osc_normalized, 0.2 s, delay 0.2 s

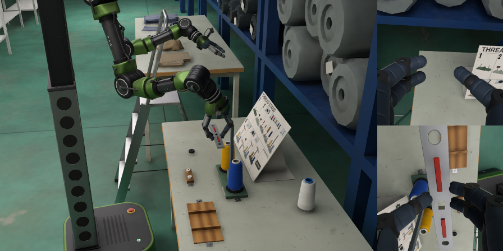R 422 -602 1081, 1 0 -100, -99 17 -1, 20, tips 0 -18 145, 12 19 146, -12 19 147. L 696 114 1164, 80 -18 -57, -22 -98 0, 36, tips 0 27 146, 12 -26 146, -12 -26 147. Base. Camera -45 -1921 1802, 24 87 -44, 96 -27 -2

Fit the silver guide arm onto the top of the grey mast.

[0.186, 0.212, 0.011, -0.001, 0.004, -0.007, 0.92, 0.000, 0.000, 0.000, 0.000, 0.000, 0.000, 0.000, 0.000, 0.000, 0.000, -0.003, 0.000, 0.000, 0.000, 0.000, 0.43, 0.000, 0.000, 0.000, 0.000, 0.000, 0.000, 0.000, 0.000, 0.000, 0.000, 0.000, 0.000]
